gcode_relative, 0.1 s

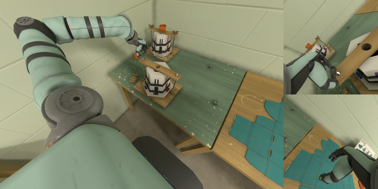R 486 -259 190, 0 0 -100, 94 -35 0, 50, tips 13 8 105, 18 71 105, 4 71 106. L 489 418 219, -5 -3 -100, -100 -1 5, 12, tips 14 -22 91, 14 -54 92, 6 -38 53. Base. Head 42 50. Camera 122 52 561, 36 43 -83, 66 -74 -10

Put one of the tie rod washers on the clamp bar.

T1 G91 G1 X0.0 Y0.0 Z0.0 A0.0 B0.0 C0.0 S51.1
T2 G91 G1 X0.4 Y-0.3 Z-1.9 A0.0 B0.0 C0.0 S0.0
